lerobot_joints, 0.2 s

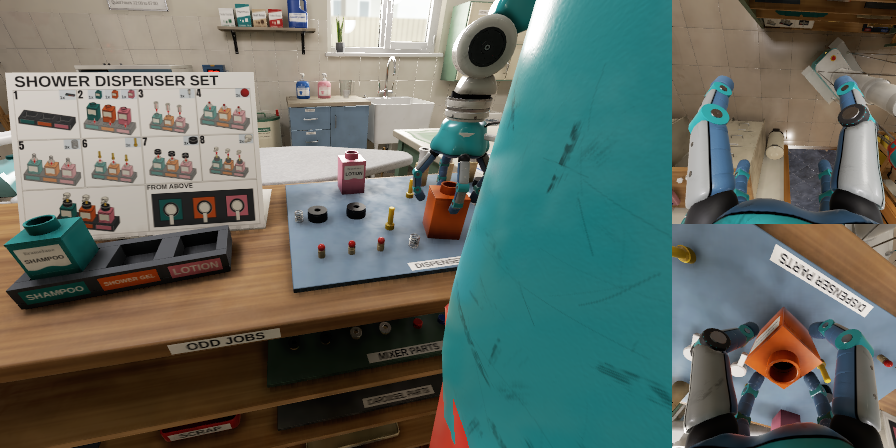R joints 40 123 -87 130 89 -40 -8, 182 -538 82, -1 -1 -100, 90 43 -1, 74, tips 0 -44 123, 43 0 123, 0 44 123, -43 0 123. L joints 80 67 -51 103 -78 108 -34, 436 285 323, 0 0 -100, 0 -100 0, 126, tips 0 73 123, 73 0 123, 0 -73 123, -73 0 123. Torso joints 541. Base. Head -58 31. Camera 124 -77 278, 45 -73 -52, -85 -53 0
{"right_j1.pos": 39.9, "right_j2.pos": 123.2, "right_j3.pos": -87.2, "right_j4.pos": 129.8, "right_j5.pos": 89.1, "right_j6.pos": -40.1, "right_j7.pos": -8.4, "right_grip.pos": 59, "right_thumb_x.pos": 0.0, "right_thumb_y.pos": -43.7, "right_thumb_z.pos": 123.3, "right_index_x.pos": 43.1, "right_index_y.pos": 0.0, "right_index_z.pos": 123.1, "right_middle_x.pos": 0.0, "right_middle_y.pos": 43.6, "right_middle_z.pos": 123.0, "right_ring_x.pos": -43.3, "right_ring_y.pos": 0.0, "right_ring_z.pos": 123.0, "left_j1.pos": 80.4, "left_j2.pos": 66.8, "left_j3.pos": -51.0, "left_j4.pos": 103.2, "left_j5.pos": -78.2, "left_j6.pos": 108.1, "left_j7.pos": -33.5, "left_grip.pos": 100, "left_thumb_x.pos": 0.0, "left_thumb_y.pos": 72.7, "left_thumb_z.pos": 123.1, "left_index_x.pos": 72.8, "left_index_y.pos": 0.0, "left_index_z.pos": 123.1, "left_middle_x.pos": 0.0, "left_middle_y.pos": -72.8, "left_middle_z.pos": 123.1, "left_ring_x.pos": -72.8, "left_ring_y.pos": 0.0, "left_ring_z.pos": 123.1, "t1.pos": 541.1, "forward.pos": 0.0, "left.pos": 0.0, "turn_left.pos": 0.0, "pan.pos": -58.0, "tilt.pos": 31.0}

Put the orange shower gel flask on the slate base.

{"right_j1.pos": 39.9, "right_j2.pos": 123.4, "right_j3.pos": -87.3, "right_j4.pos": 129.8, "right_j5.pos": 89.2, "right_j6.pos": -40.0, "right_j7.pos": -8.6, "right_grip.pos": 59, "right_thumb_x.pos": 0.0, "right_thumb_y.pos": -43.2, "right_thumb_z.pos": 123.3, "right_index_x.pos": 43.5, "right_index_y.pos": 0.0, "right_index_z.pos": 123.1, "right_middle_x.pos": 0.0, "right_middle_y.pos": 43.3, "right_middle_z.pos": 123.0, "right_ring_x.pos": -43.4, "right_ring_y.pos": 0.0, "right_ring_z.pos": 123.0, "left_j1.pos": 80.4, "left_j2.pos": 66.8, "left_j3.pos": -51.0, "left_j4.pos": 103.2, "left_j5.pos": -78.2, "left_j6.pos": 108.1, "left_j7.pos": -33.5, "left_grip.pos": 100, "left_thumb_x.pos": 0.0, "left_thumb_y.pos": 72.7, "left_thumb_z.pos": 123.1, "left_index_x.pos": 72.8, "left_index_y.pos": 0.0, "left_index_z.pos": 123.1, "left_middle_x.pos": 0.0, "left_middle_y.pos": -72.8, "left_middle_z.pos": 123.1, "left_ring_x.pos": -72.8, "left_ring_y.pos": 0.0, "left_ring_z.pos": 123.1, "t1.pos": 541.1, "forward.pos": -0.2, "left.pos": 0.0, "turn_left.pos": 0.0, "pan.pos": -58.0, "tilt.pos": 31.0}
